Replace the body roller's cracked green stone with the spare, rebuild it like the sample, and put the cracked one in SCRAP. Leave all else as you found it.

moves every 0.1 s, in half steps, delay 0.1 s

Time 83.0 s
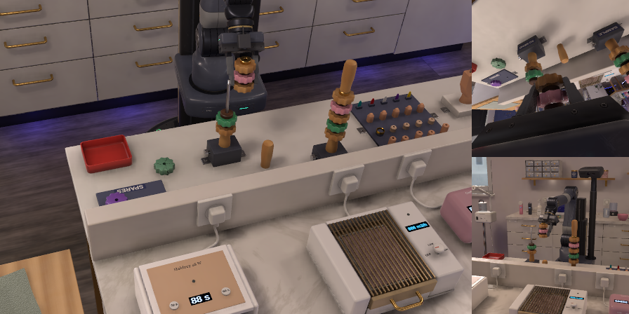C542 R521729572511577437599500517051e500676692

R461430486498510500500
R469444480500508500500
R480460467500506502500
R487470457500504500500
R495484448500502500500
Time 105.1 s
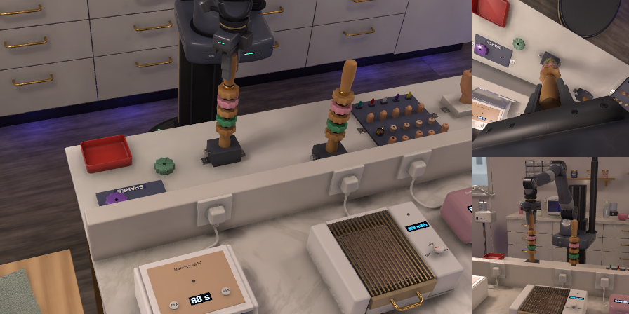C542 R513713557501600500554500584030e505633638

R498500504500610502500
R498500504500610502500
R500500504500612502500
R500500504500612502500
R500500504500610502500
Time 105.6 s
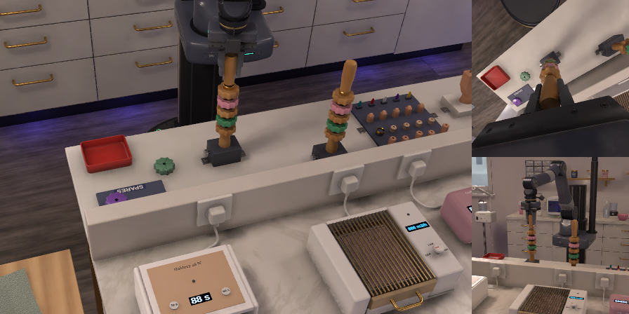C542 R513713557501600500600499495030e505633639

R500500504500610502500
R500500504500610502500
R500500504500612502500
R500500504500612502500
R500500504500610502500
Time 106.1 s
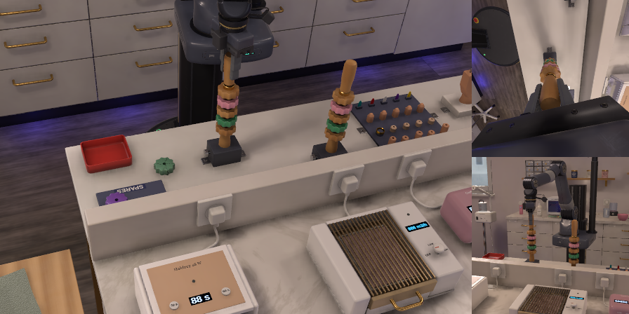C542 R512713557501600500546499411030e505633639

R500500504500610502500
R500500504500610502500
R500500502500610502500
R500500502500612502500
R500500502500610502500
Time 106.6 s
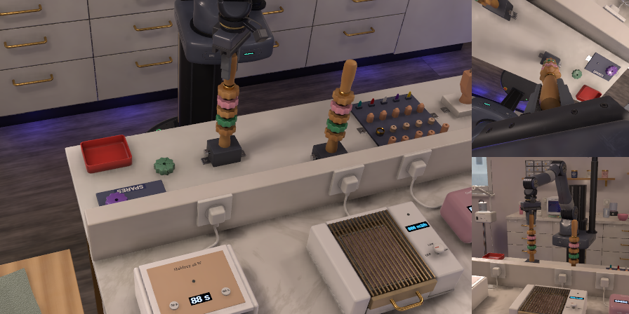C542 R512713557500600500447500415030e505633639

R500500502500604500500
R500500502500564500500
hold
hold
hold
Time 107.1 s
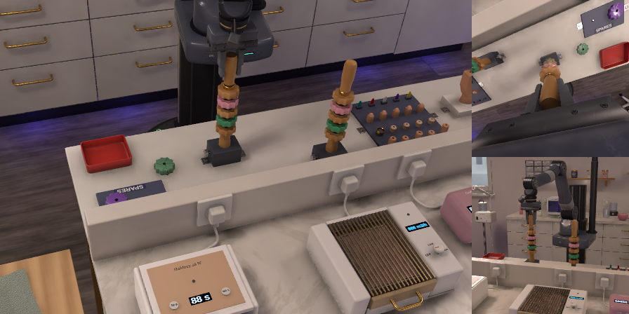C542 R513713557500600500405500470030e505633639

R500500502500500500511
hold
hold
hold
R498498500500476500500
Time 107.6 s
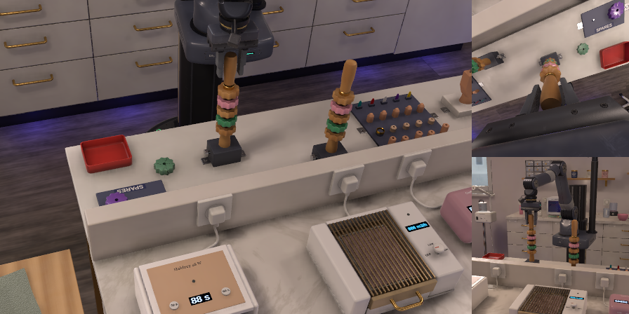C542 R513714557500600500405500470041e505633639

R500498502500432500500
R500498502500400500500
R498498502500390500500
R498500500500390500500
R498500502500390500500
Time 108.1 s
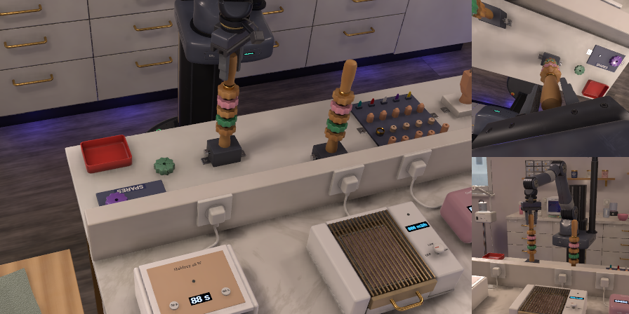C542 R513713557500600500451500413041e505633639

R500498502502388500500
R500498502502390500500
R500500500500390500500
R498500502500390500500
R498498502500390500500
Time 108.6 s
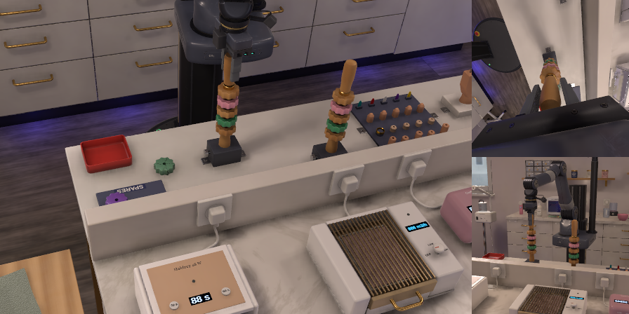C542 R513714557500600500551500414041e505633638

R498498502500390500500
R498498502502390500500
R500498502502388500500
R500500500500390500500
R500500502500390500500
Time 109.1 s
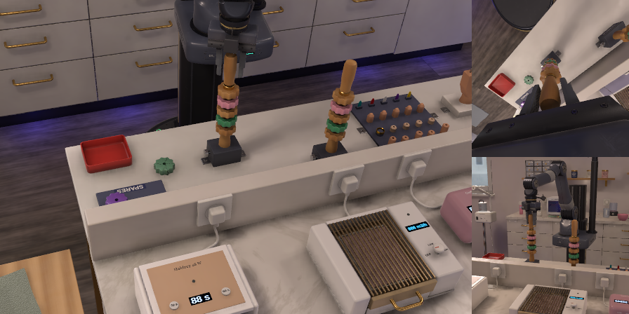C542 R513713557500600500600500501041e505633638

R498498502502390500500
R498498502502390500500
R498500502500390500500
R500500502500390500500
R500498502502390500500
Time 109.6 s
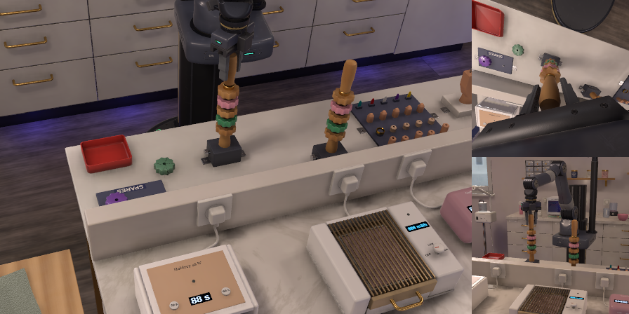C542 R513714557500600500549500587041e505633639

R498498500502390500500
R498498502500390498500
R498500502500390498500
R500500502500390500500
R500498502500390500500
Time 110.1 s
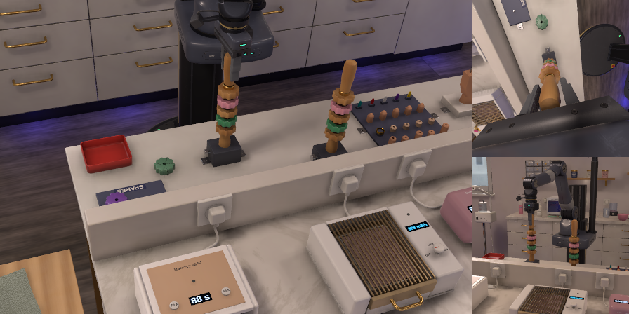C542 R513714557500600500450500587041e505633638

R500498502500388500500
R498498502500390500500
R498500500500416500500
R498498500500458500500
hold
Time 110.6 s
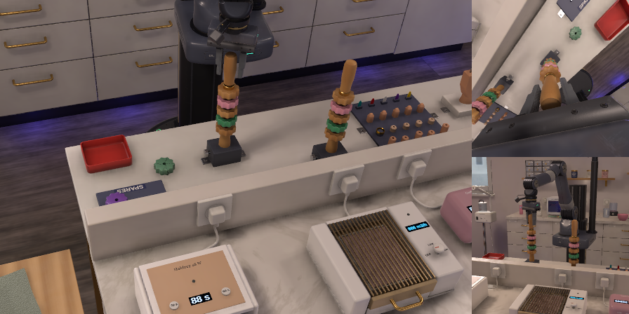C542 R513714557500600500401500515041e505633638

hold
R500500502500502500460
hold
hold
hold
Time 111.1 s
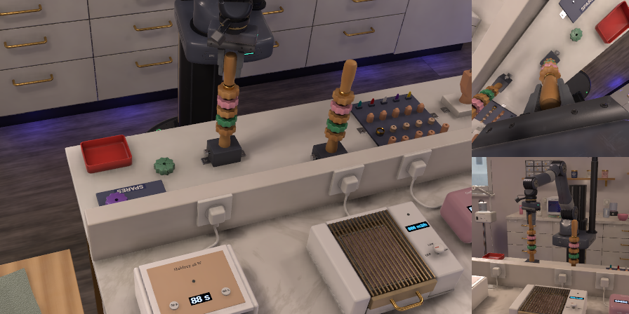C542 R513714557500600500401500513030e505633638

hold
hold
R500498502500524500500
R500498502500568500500
R500500502500600500500
R500500502500610500500
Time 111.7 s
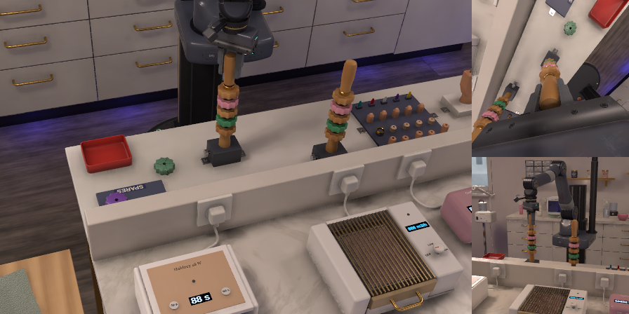C542 R513714557500600500411500545030e505633638

R500500502498612500500
R500500502498610500500
R500500502500610500500
R500500502500612502500
R500500502500612502500
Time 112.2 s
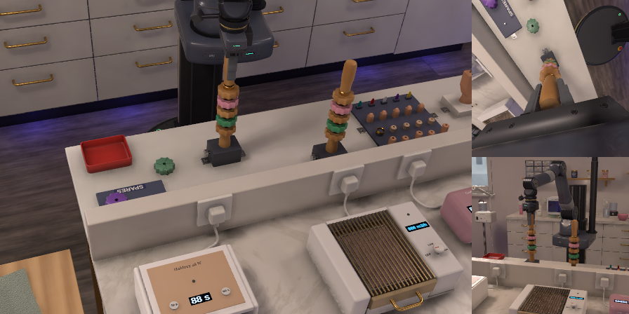C542 R513714557500600500495500600030e505633638

R500500502500610502500
R500500502500610502500
R500500502500610502500
R500500502500610502500
R500500502498610502500
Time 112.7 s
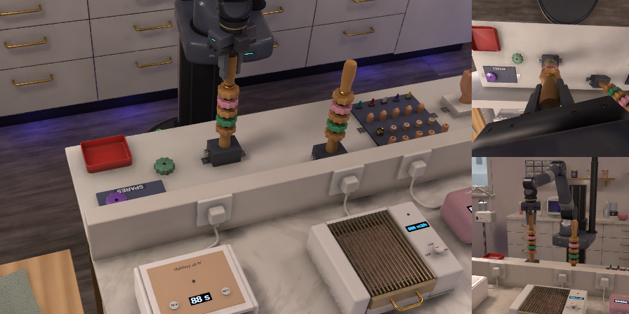C542 R513714557501600500583499555030e505633638

R500500502498612502500
R500500502500612502500
R500500504500612502500
R500500504500612502500
R500500504500608502500
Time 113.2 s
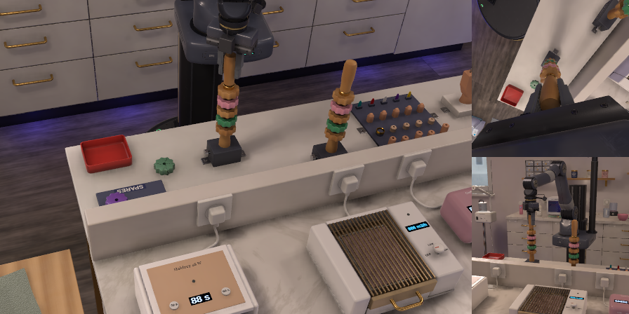C542 R513714557501600500589499455030e505633638

R500500504500608502500
R500500502500610502500
R500500502500612502500
R500500502500610502500
R500500502500612502500
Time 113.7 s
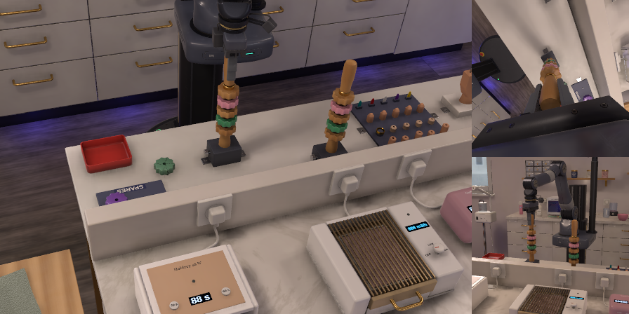C542 R513714557501600500506500400030e505633638

R500500502500610502500
R500500502500610502500
R500500502500610502500
R500500502500612502500
R500500502500586502500
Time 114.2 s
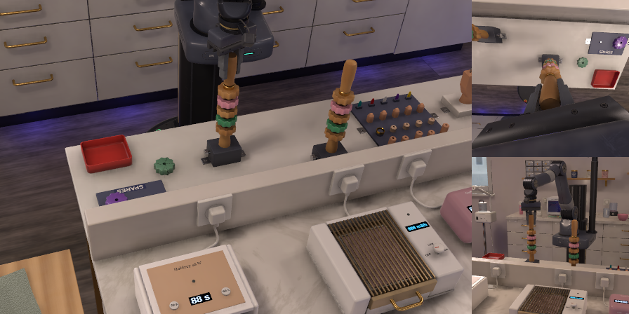C542 R513714557501600500417500444030e505633638

R500500502500542502500
hold
hold
R500500502500500502511
hold
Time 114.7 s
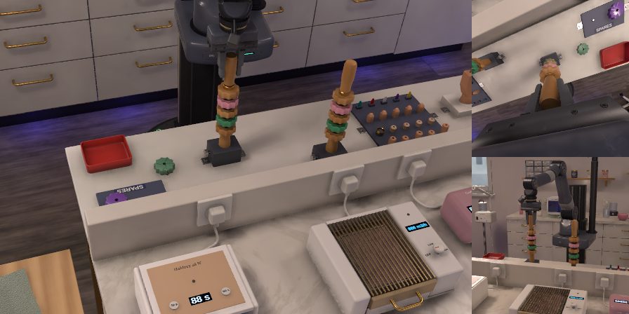C542 R513714557500600500404500471030e505633639

hold
hold
R498498502500492500500
R498498502500452500500
R498498502502412500500
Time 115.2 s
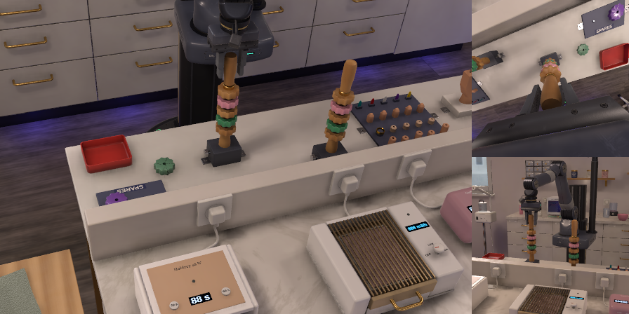C542 R513714557500600500407500464041e505633638

R498498502502394500500
R500500500500390500500
R500500502500388498500
R498498502500390500500
R498498502500390500500
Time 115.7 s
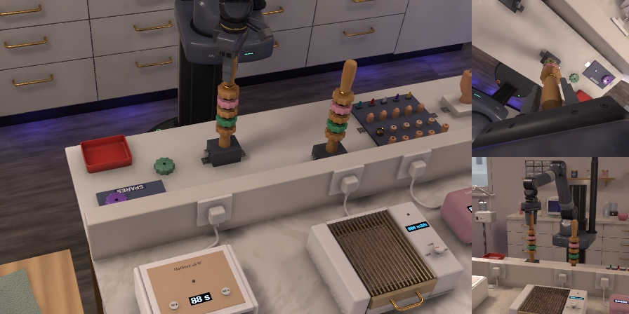C542 R513714557500600500481500402041e505633638

R500498502502390500500
R500498500502390500500
R498500500500390500500
R498500502500390500500
R498498502502390500500
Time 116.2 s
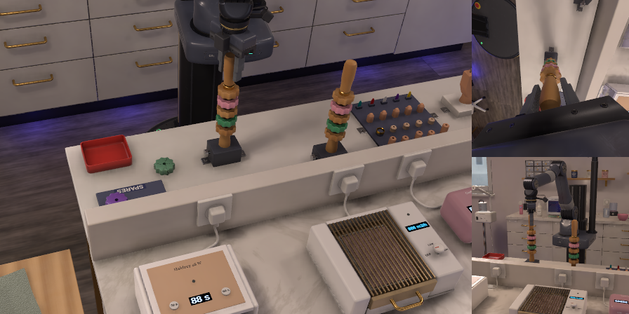C542 R513714557500600500575500434041e505633638

R500498502502390500500
R500500502500390498500
R498500502500390498500
R498498502500390500500
R500498502500390500500
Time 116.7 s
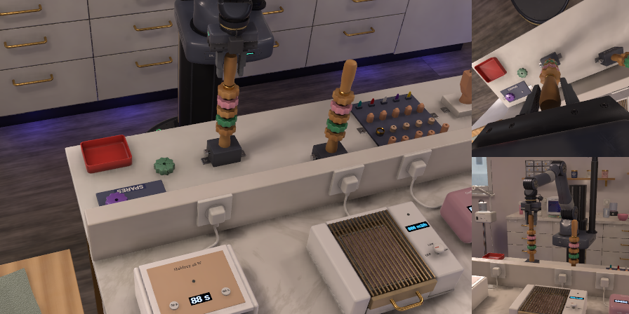C542 R513714557500600500595500531041e505633639

R500498502500388500500
R498498502502388500500
R498498500500388500500
R498500500500390500500
R500500502500392500500
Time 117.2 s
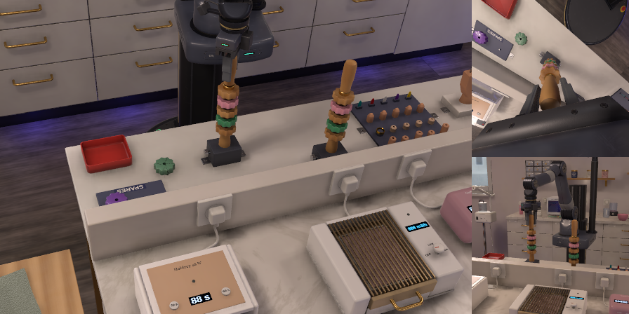C542 R513714557500600500520500598041e505633638

R500500502500390500500
R498498502500390500500
R498498502500388500500
R500498502500390500500
R500498502500390500500
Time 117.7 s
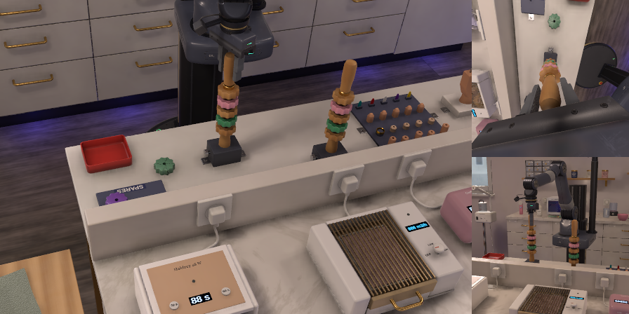C542 R513714557500600500425500567041e505633638

R498498502500398500500
R498500502500436500500
hold
hold
R500498500500500500460
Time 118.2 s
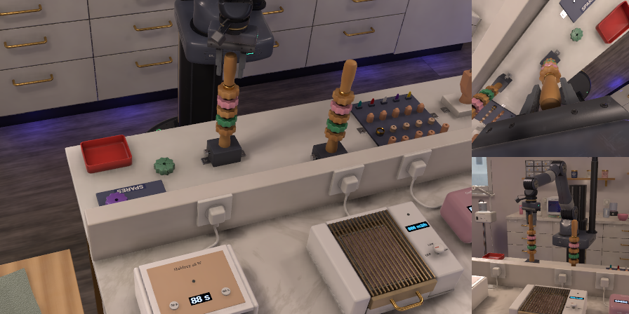C542 R513714557500600500401500513041e505633639

hold
hold
hold
R500500502500508500500
R500500502500548500500
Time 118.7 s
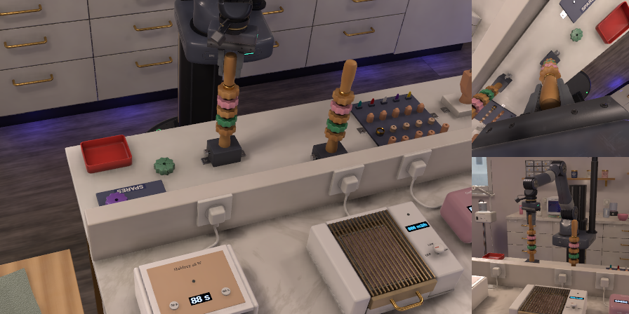C542 R513714557500600500401500513030e505633638

R500500502500588500500
R500500502500608500500
R500500502500610500500
R500500502500610500500
R500500502500612500500
